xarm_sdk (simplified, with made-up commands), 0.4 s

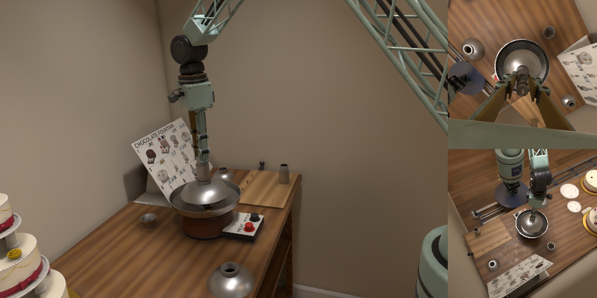R 770 -244 279, -1 -1 -100, 70 -71 0, 35. Camera 286 708 665, 37 -87 -33, -93 -36 -7
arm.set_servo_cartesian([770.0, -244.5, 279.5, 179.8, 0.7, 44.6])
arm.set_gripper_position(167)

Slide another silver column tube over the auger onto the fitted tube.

arm.set_servo_cartesian([770.1, -244.5, 276.3, 179.7, 0.7, 44.5])
arm.set_gripper_position(112)
